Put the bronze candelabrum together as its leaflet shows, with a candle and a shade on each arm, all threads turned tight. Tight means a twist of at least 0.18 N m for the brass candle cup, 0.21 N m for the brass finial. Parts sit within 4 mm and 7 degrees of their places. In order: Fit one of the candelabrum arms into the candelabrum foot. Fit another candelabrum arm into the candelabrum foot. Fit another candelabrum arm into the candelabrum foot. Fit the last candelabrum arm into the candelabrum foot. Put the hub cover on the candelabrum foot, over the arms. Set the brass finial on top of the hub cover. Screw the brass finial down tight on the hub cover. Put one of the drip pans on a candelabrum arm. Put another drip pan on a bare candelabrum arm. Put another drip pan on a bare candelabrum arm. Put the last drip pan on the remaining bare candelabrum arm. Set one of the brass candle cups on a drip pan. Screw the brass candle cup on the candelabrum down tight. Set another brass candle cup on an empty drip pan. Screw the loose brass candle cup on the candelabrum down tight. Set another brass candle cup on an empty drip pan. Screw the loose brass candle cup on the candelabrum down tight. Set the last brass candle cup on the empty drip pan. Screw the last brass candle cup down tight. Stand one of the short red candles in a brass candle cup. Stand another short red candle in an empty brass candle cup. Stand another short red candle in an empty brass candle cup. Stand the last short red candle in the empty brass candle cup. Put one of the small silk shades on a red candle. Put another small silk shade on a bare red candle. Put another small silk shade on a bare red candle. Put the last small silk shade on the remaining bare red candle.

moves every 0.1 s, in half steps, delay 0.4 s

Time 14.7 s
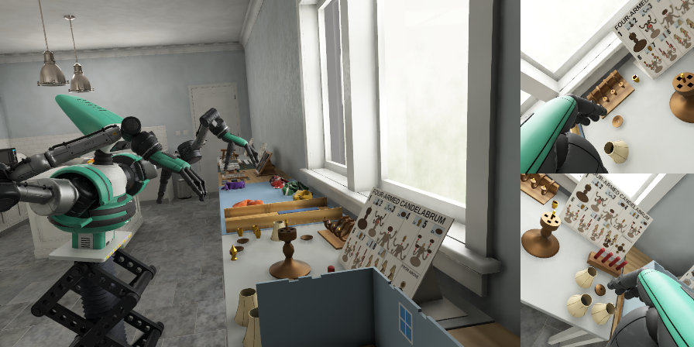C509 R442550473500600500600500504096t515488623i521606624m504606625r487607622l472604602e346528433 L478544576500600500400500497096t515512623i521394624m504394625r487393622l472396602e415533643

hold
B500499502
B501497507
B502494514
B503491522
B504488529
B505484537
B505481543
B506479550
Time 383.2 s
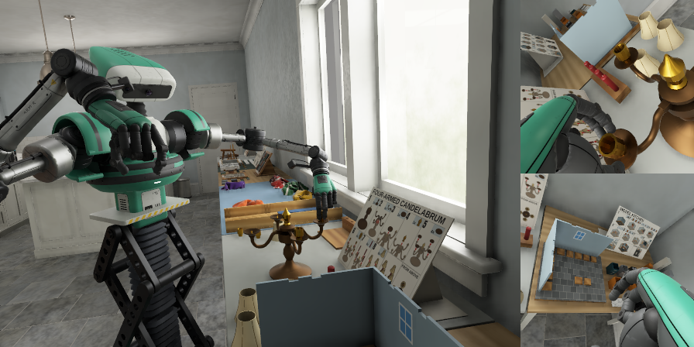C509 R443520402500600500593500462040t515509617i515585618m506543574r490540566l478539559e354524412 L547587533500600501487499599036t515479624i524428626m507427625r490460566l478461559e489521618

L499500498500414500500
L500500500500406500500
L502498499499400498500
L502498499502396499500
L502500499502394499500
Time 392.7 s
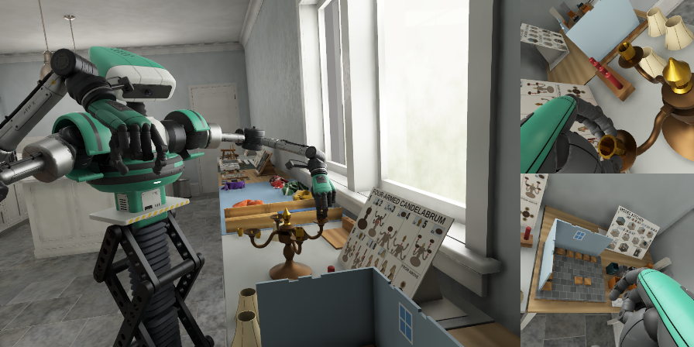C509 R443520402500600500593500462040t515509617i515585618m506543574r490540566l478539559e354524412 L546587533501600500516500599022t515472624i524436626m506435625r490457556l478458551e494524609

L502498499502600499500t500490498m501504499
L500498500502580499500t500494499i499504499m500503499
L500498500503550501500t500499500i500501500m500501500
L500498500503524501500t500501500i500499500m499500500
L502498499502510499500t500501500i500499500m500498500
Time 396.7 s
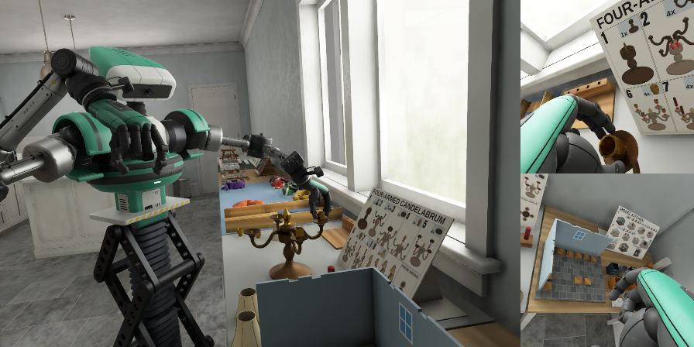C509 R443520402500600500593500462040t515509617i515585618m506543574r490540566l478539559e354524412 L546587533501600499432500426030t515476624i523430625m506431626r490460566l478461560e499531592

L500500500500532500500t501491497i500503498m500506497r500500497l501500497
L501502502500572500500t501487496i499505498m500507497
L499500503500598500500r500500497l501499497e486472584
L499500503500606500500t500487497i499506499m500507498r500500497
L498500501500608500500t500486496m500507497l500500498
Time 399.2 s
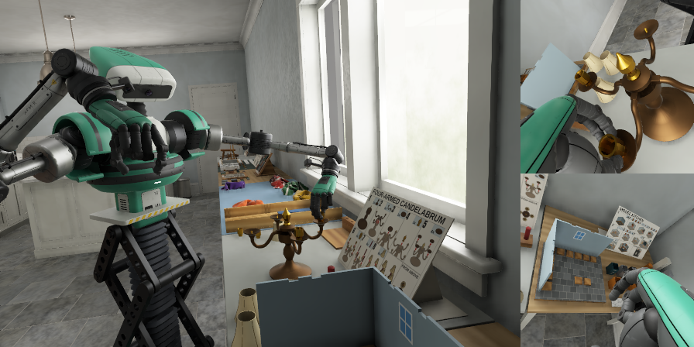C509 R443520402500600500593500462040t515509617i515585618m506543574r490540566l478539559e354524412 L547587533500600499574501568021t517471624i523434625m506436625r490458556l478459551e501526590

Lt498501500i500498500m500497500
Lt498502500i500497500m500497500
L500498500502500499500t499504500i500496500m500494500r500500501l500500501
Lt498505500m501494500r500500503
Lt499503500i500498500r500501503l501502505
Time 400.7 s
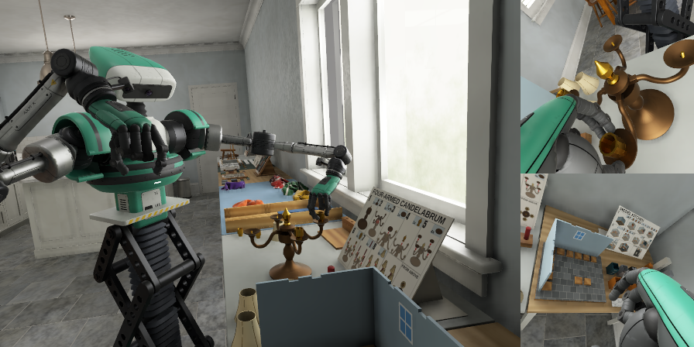C509 R443520402500600500593500462040t515509617i515585618m506543574r490540566l478539559e354524412 L547587533500600501573499569036t516478624i523428625m506428625r490459565l479461559e499526596

L497498499497406499500m500501500
L497498499497414499500t499494500i500505500m500506500
L497498499497420499500t499489500i500511500m500512500
L499498498498434501500t500489500i500511500
L501498497498456501500t501497499i500500499m500501499
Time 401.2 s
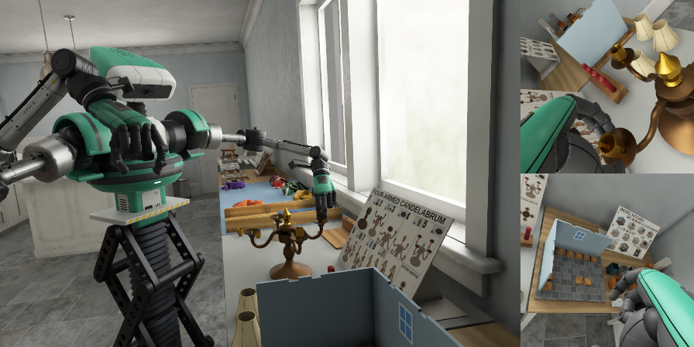C509 R443520402500600500593500462040t515509617i515585618m506543574r490540566l478539559e354524412 L547587533500600501491499600036t516478624i523428625m506428625r490459566l479461559e490521617

L500500500500476500500t503486495i499503498m499505496r500500498l500499498
Lt505474490i498508496m499510494r500500497l501500497
Lt505473489i498511496m499512494l501500497
Lt505472489i498514496m500514495r500500497l501500497
L502498499500514500500m500514495r500500497
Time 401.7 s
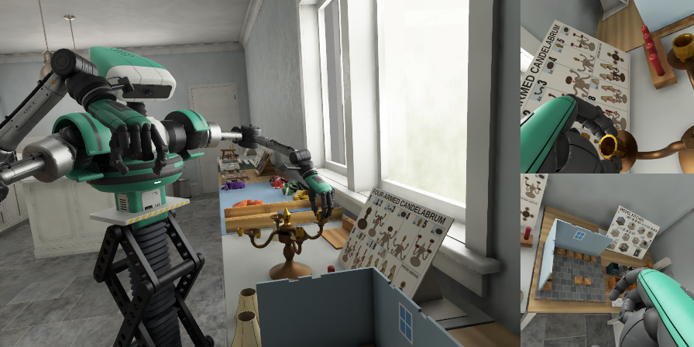C509 R443520402500600500593500462040t515509617i515585618m506543574r490540566l478539559e354524412 L547587533500600500439500579023t514472625i524434625m506434626r490459566l479461559e487519622

L500498500500544500500l500500498
L500500500500568500500i498514496r500500497l500500498
L500500500500580500500
L499500498500584500500
L497500499500586500500t497473489i498516495m500511495r499499498l500499499e531516449
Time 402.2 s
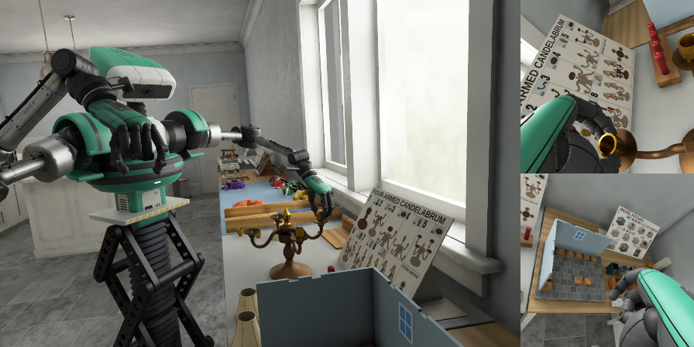C509 R443520402500600500593500462040t515509617i515585618m506543574r490540566l478539559e354524412 L547587533500600500443500582020t515470624i524434625m506436625r490460561l479461555e487519621

L494498499500580500500
L494498499500554500500t493473489l500499499
L494500502t496481494i499512497m501507497
L494500502503502501500t497494498i500504499m501501499
L492498503503496501500t499500500i500499500m500499500r500500501l500501501
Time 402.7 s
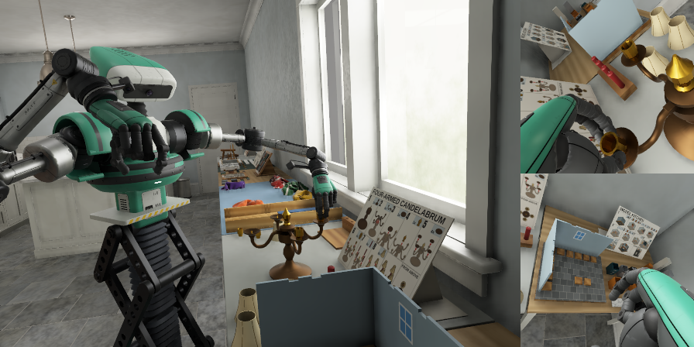C509 R443520402500600500593500462040t515509617i515585618m506543574r490540566l478539559e354524412 L547587533500600500510500599019t522469623i523433625m505438624r490459558l479460552e493523611

L494500502502496499500t498501500i500499500m500498500
L494500502t499502500i500498500m500497500
Lt499502500i500498500m500497500
Lt498506500i500495500m500494500r500501501l501500501
L501500502t496506500i500497500m501493500r500500502l500500503
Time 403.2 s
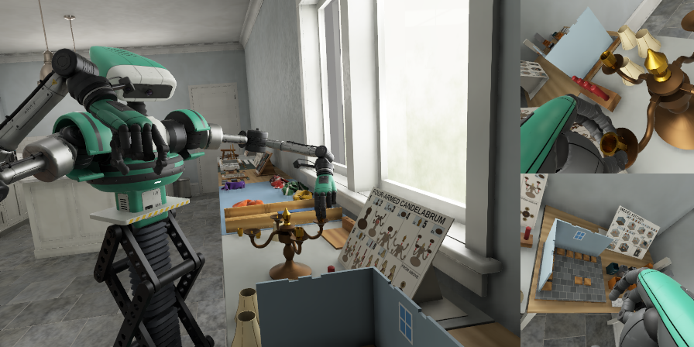C509 R443520402500600500593500462040t515509617i515585618m506543574r490540566l478539559e354524412 L547587533500600500523500597022t523471624i523431625m505437624r490459558l478460552e494524610

Lt495505501i500499500r500500502l500500503
L503500501500498500500t495502501m501498501r500499504
L502498499500492500500r500500504l501500502
L502498499500480500500t498500500r500499503
L500498500500450500500i501500500r500500502l501500502
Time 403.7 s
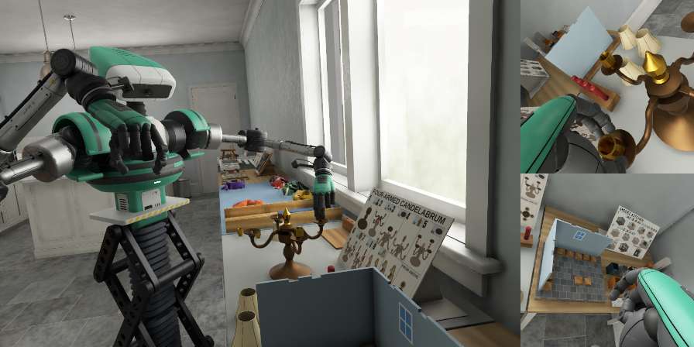C509 R443520402500600500593500462040t515509617i515585618m506543574r490540566l478539559e354524412 L546587533500600500523500597034t520477624i523427625m505429625r490459560l478461555e494524610

L499500503500424500500r500500502l500500502
L497500502500416500500
L496500501500418500500t500498500i500502500m501502500r500501501l500500501
L497496499497420499500t500493500i500507500m501507500
L499498498498422501500t500488500i500512500m500512500
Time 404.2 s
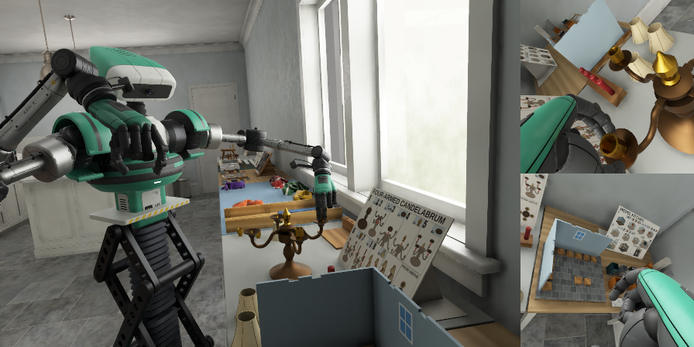C509 R443520402500600500593500462040t515509617i515585618m506543574r490540566l478539559e354524412 L547587533500600501498499600036t516479625i524428625m506428626r490459564l479461558e490522616

L499498498500436500500t500492498i499504499m500504498
L500500500500460500500t501484495i498507497m499507496r500500497l501500498
L501500502500480500500t504474490i498511496m499511494
Lt505472489i498513496m499513495r500500497l501499497
Lt506472489i498514496m500514495r500500497
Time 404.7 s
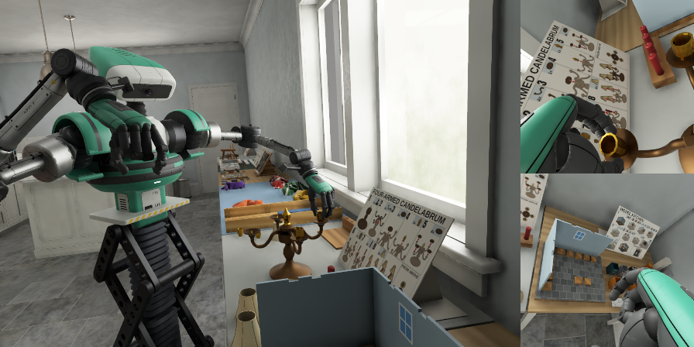C509 R443520402500600500593500462040t515509617i515585618m506543574r490540566l478539559e354524412 L547587533500600500433500575022t515472625i524435626m506435626r490460566l478461559e487519621

L503498501i498515495m500515494l500500498
L503498501500514500500r500500497l500500498
L501500502500544500500l500500498
L501500502500566500500t506472488r500499497l500499498e503492498
L501500502500576500500
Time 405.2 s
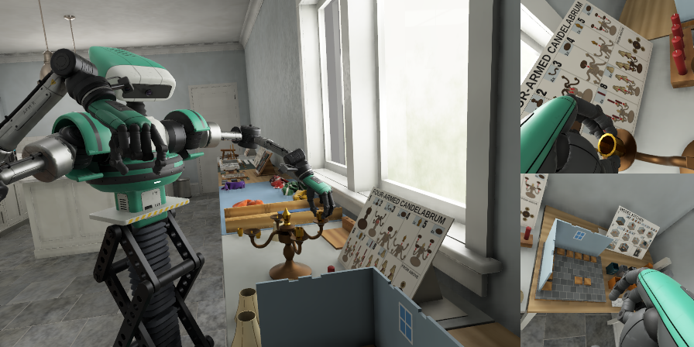C509 R443520402500600500593500462040t515509617i515585618m506543574r490540566l478539559e354524412 L546587533500600500424500565020t513470624i524435625m506435625r490460562l479460556e487519621

L500498500500580500500t500472489m500512495r500499498l500499498
L499498498500584500500
L496498498500582500500t492473490i497518495r500499498
L493498497498558501500t488474490i497519494m500508496l500499499
Lt495481493i498515495m500506497
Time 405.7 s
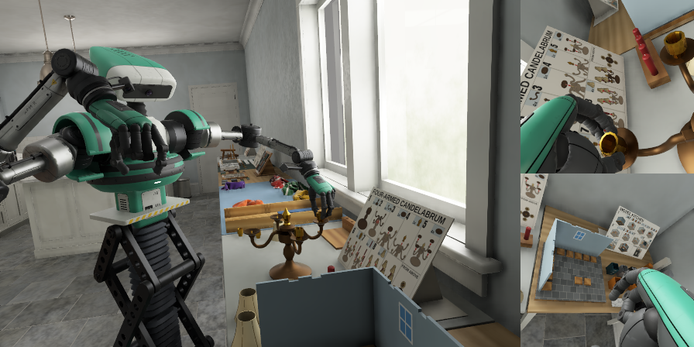C509 R443520402500600500593500462040t515509617i515585618m506543574r490540566l478539559e354524412 L547587534500600501462499592019t523469623i525433625m506437624r490459558l478459553e489519619

L491500501500504500500t496493498i500506499m500501499r500500501l500500501
L491500501502496499500t499500500i501500500m501499500r500501501l500501501
Lt498501500i501499500m501497500
L493500500501500502500t498502500i501499500m501497500
Lt499502500i500498500m500496501
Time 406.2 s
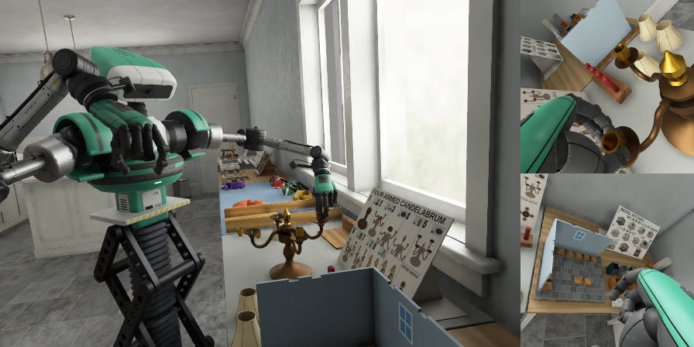C509 R443520402500600500593500462040t515509617i515585618m506543574r490540566l478539559e354524412 L548587533500600499507501600017t529468623i523432625m505440624r490458556l478458551e492522613

Lt497507500i500495499m500493500r500500501l501500501
Lt492508501i500497500m500491501r500502503l501501504
Lt490506501i500499500m501492501r500501505l500501503
Lt492503501i500502500m501497501
L500500500500496500500t495501500l501502503
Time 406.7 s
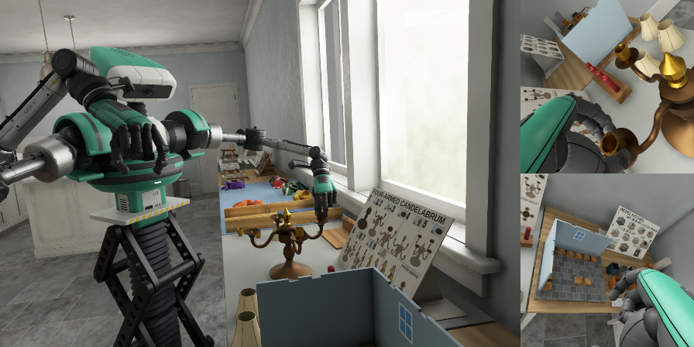C509 R443520402500600500593500462040t515509617i515585618m506543574r490540566l478539559e354524412 L547587533500600499505500600024t528471623i524429626m505435624r490459557l478459552e492522614

L497498499500490500500t497500500m500501500r500500502
L497498499500470500500t498500500r500500502
L498500501502440499500r500500502l500500501
L498500501500422500500t499496500i500504500m500505500r500500503l500499502
L497498499497420499500t500490500i500510500m500510500
